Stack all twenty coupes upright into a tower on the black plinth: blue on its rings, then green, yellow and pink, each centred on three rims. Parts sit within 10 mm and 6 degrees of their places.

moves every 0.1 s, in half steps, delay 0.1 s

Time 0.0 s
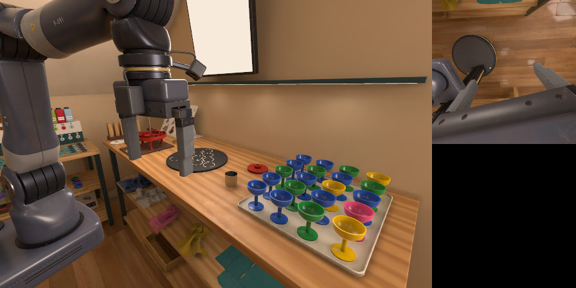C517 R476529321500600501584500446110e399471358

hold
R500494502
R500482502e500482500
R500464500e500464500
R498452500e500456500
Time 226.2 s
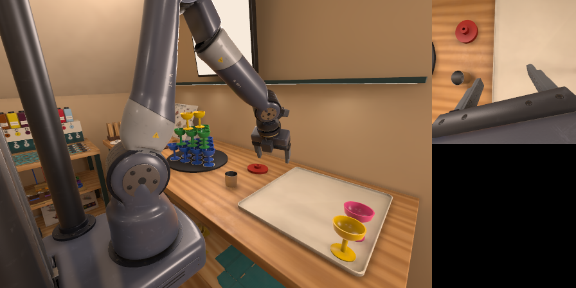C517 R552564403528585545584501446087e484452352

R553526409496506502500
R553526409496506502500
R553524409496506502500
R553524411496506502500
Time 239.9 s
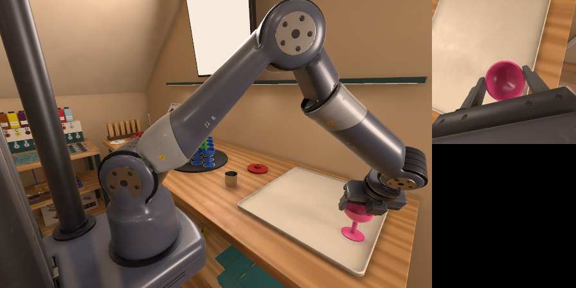C517 R600588368518582555595500469071e528481338

hold
R498500500500500500493
R498500500500500498504
hold
R500500500500500500500
hold
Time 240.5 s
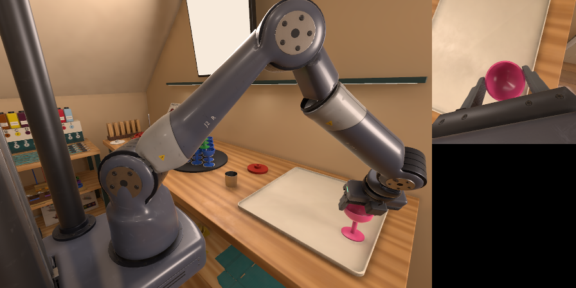C517 R600587368518582555595500469071e528481338

hold
hold
R498478502
R493452505498500500500
R480428522
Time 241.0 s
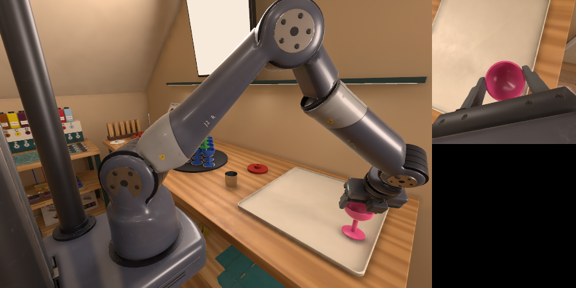C517 R600583368518582555595500469071e526478338

R464420539500498500500
R450426555
R443436567500498500500
R436448574
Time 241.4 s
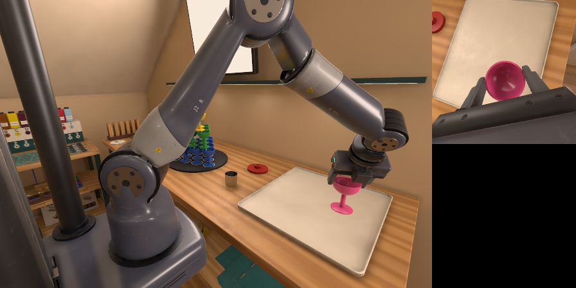C517 R592569378518582554595499470071e516469342

R434456576500496500500
R434462578
R432464580
R432466578502498500500
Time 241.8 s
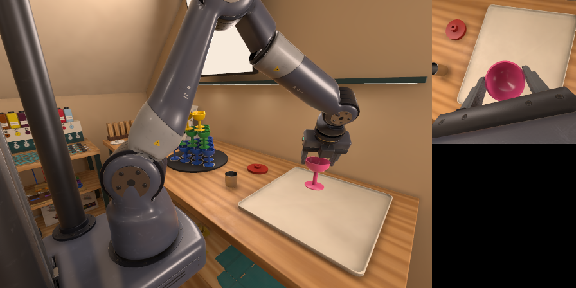C517 R578559395517582554596499472071e503460349

R432464578502496500500
R432464580
R434466578500496500500
R432466578
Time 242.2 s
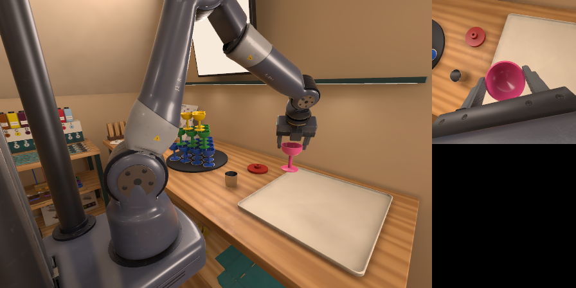C517 R563552412516582555596499473071e491455353

R432466578502496500500
R432466578
R434466578500496500500
R434464580
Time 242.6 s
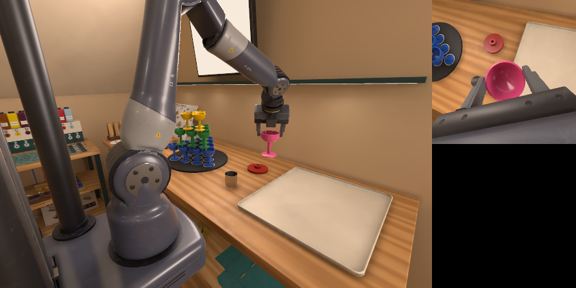C517 R548545430515582555597499476071e481452356

R434464578502496502500
R432464578502496500500
R434466576500496500500
R434466578
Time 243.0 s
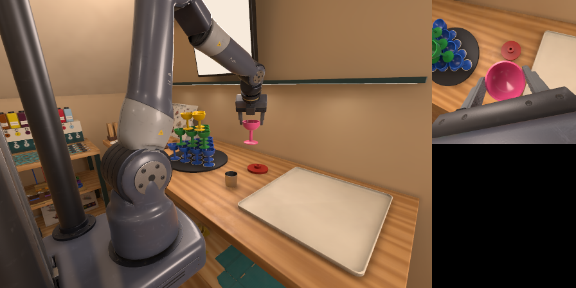C517 R533537447513582556598499478071e475451358

R434466578502496500500
R434466578502496500500
R434466576
R434466578500496500500
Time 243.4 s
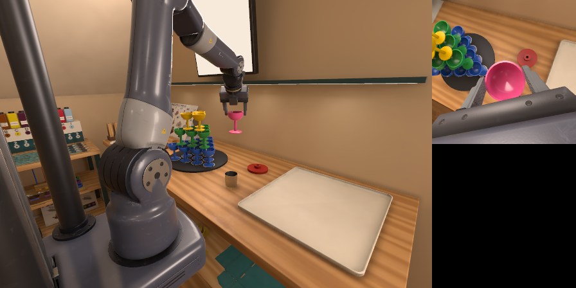C517 R517529467512582556598499480071e471452364

R434464578
R436464576502496502500
R434466576
R434466578502498500500
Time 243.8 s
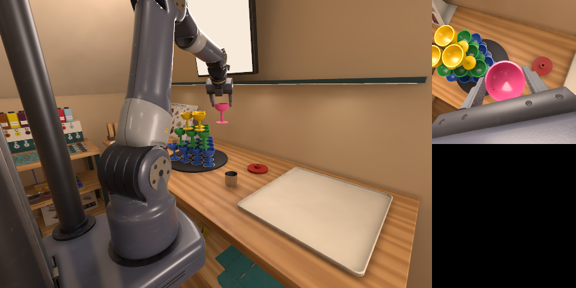C517 R504523482510582556599500483071e470454371

R434464578502498500500
R434464576500496500500
R434466576
R434468578502498500500
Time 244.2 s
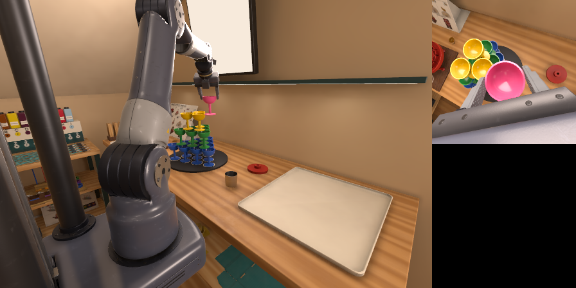C517 R489516500509582556599499485071e467458382

R434470578502498500500
R434476578502498500500
R436484576502498500500
R450502557
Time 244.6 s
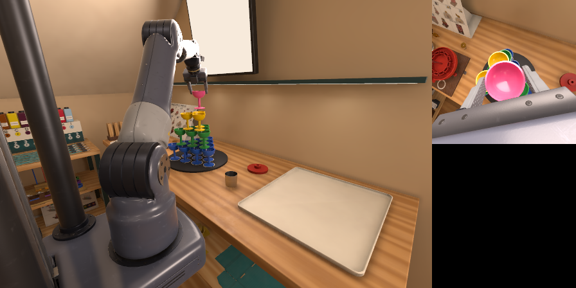C517 R475511518508582556599499486071e463468398

R468516535
R487512513
hold
R500496496
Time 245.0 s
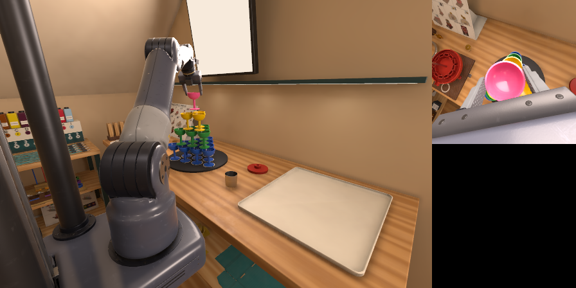C517 R469513525508582557599500486071e460477407

hold
R500500498
R500508498
R500514498
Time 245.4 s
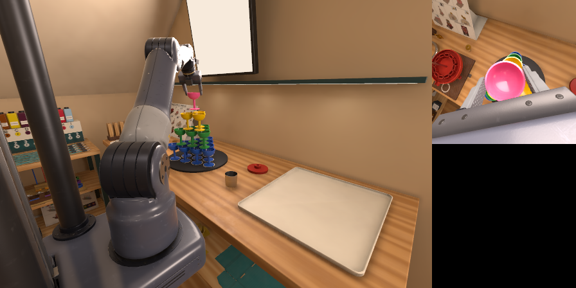C517 R469513525508582557599500487071e460477407

R502516498
R502518496
R500512496
R500506496500500500513
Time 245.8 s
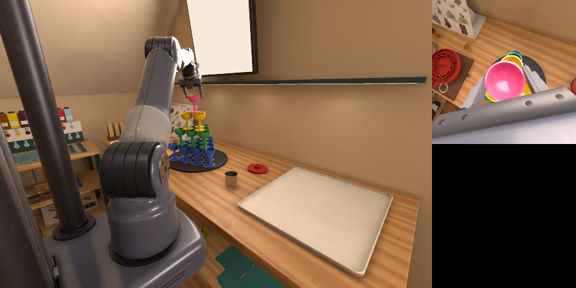C517 R469518525508582557599500487071e461477407

hold
hold
hold
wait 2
R500476496
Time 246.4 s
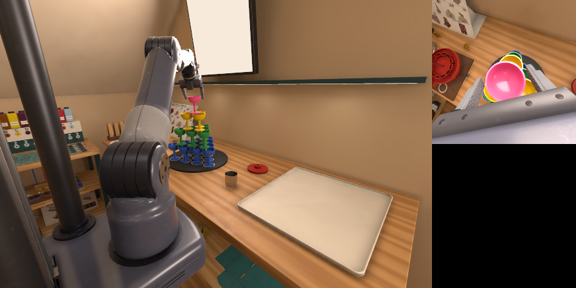C517 R469518525508582557599500487084e461477407

R499452492500500500526
R497440466
R496440437
R495456411
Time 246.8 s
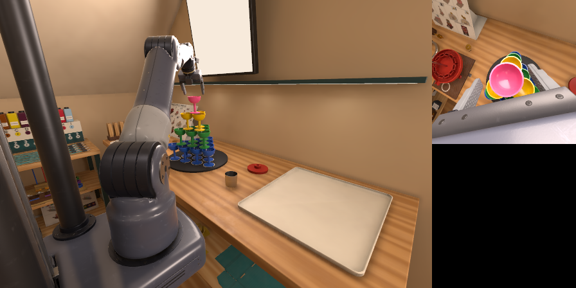C517 R469509521508582557599500487100e460471401

R494478397
R493492391
R493498393
R495500393
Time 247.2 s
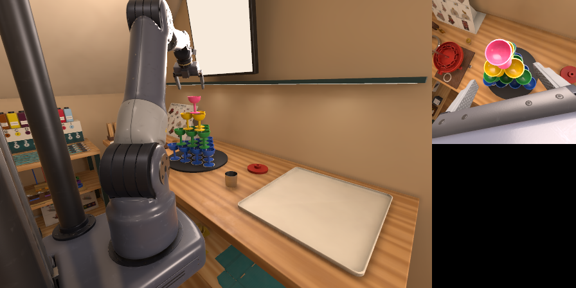C517 R468504502508582557599500487110e459458383

R494500397
R496500417
R498500441
R501500470
